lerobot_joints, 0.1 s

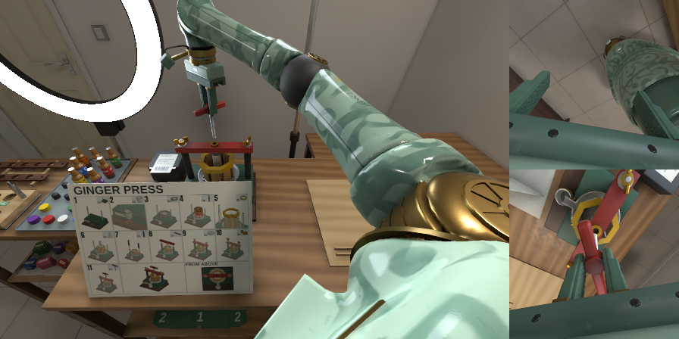R joints 100 36 -73 49 133 -138 -23, 596 -365 1163, -1 1 -100, 100 -3 -1, 23. L joints -36 64 -17 131 52 -78 71, 155 337 781, -1 0 -100, 0 -100 0, 110. Torso joints 379. Base. Head -45 41. Camera 112 -59 1424, 53 -53 -66, -71 -71 0
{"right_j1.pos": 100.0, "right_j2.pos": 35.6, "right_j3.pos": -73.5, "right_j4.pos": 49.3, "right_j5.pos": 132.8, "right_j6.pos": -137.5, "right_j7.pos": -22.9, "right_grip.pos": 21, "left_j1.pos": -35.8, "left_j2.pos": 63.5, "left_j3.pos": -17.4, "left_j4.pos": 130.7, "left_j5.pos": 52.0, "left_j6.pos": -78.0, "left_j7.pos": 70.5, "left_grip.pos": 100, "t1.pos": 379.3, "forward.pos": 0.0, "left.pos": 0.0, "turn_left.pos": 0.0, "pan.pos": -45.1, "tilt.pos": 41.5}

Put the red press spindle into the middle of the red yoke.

{"right_j1.pos": 99.1, "right_j2.pos": 34.4, "right_j3.pos": -72.3, "right_j4.pos": 47.7, "right_j5.pos": 130.2, "right_j6.pos": -136.4, "right_j7.pos": -26.8, "right_grip.pos": 0, "left_j1.pos": -35.8, "left_j2.pos": 63.6, "left_j3.pos": -17.4, "left_j4.pos": 130.7, "left_j5.pos": 52.0, "left_j6.pos": -77.9, "left_j7.pos": 70.5, "left_grip.pos": 100, "t1.pos": 379.4, "forward.pos": 0.1, "left.pos": 0.0, "turn_left.pos": 0.0, "pan.pos": -45.1, "tilt.pos": 41.5}
